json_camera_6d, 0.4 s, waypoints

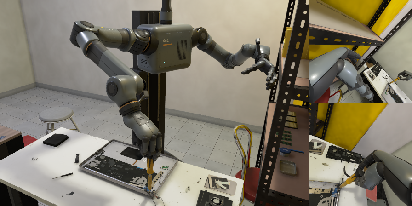R -14 157 709, 4 94 33, 64 23 -73, 7, tips 16 29 123, 25 60 125, 6 45 63, -14 43 56. L 447 -115 1041, -76 55 -34, -60 -42 68, 96, tips 17 13 122, 29 -106 124, 6 -107 125, -18 -107 121. Camera 582, 1 -92 -38
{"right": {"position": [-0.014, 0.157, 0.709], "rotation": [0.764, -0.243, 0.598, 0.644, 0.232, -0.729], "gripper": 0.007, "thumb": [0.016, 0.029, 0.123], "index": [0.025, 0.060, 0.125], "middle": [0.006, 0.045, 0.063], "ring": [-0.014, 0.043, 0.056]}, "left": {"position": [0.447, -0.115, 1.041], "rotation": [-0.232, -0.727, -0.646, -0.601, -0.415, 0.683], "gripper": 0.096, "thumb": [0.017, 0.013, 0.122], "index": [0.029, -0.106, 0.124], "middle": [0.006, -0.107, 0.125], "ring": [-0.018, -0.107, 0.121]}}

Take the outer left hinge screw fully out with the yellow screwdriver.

{"right": {"position": [-0.013, 0.158, 0.710], "rotation": [0.640, -0.290, 0.712, 0.767, 0.186, -0.614], "gripper": 0.000, "thumb": [0.020, 0.046, 0.119], "index": [0.023, 0.042, 0.118], "middle": [0.006, 0.045, 0.064], "ring": [-0.014, 0.043, 0.056]}, "left": {"position": [0.447, -0.115, 1.041], "rotation": [-0.232, -0.726, -0.647, -0.601, -0.416, 0.682], "gripper": 0.096, "thumb": [0.017, 0.013, 0.122], "index": [0.029, -0.106, 0.124], "middle": [0.006, -0.107, 0.125], "ring": [-0.018, -0.107, 0.121]}}
